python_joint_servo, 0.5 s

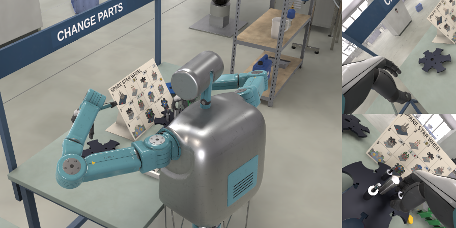R joints 70 70 -81 104 63 -44 27, 506 -342 103, 0 0 -100, 96 27 0, 27, tips 15 26 124, 21 67 125, 4 68 125. L joints 95 76 -60 132 80 -92 54, 400 303 346, 1 0 -100, -100 0 -1, 60, tips 15 -9 124, 21 -85 125, 4 -84 125. Torso joints 370. Base. Camera -854 1069 1348, 60 -59 -54, -70 -72 1
right.servo_j([1.218, 1.220, -1.407, 1.809, 1.091, -0.770, 0.469])
right.gripper.move(0.027)
right.move_thumb(0.015, 0.026, 0.124)
right.move_index(0.021, 0.067, 0.125)
right.move_middle(0.004, 0.068, 0.125)
left.servo_j([1.659, 1.321, -1.041, 2.309, 1.392, -1.601, 0.945])
left.gripper.move(0.060)
left.move_thumb(0.015, -0.009, 0.124)
left.move_index(0.021, -0.085, 0.125)
left.move_middle(0.004, -0.084, 0.125)
torso.move(0.370)
base.move(0.000, 0.000, 0.000)

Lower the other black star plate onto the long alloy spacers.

right.servo_j([1.326, 1.230, -1.329, 1.873, 1.187, -0.944, 0.453])
right.gripper.move(0.035)
right.move_thumb(0.015, 0.020, 0.124)
right.move_index(0.021, 0.073, 0.125)
right.move_middle(0.004, 0.073, 0.125)
left.servo_j([1.468, 1.216, -1.160, 2.274, 1.105, -1.462, 1.151])
left.gripper.move(0.064)
left.move_thumb(0.015, -0.007, 0.124)
left.move_index(0.021, -0.087, 0.125)
left.move_middle(0.004, -0.086, 0.125)
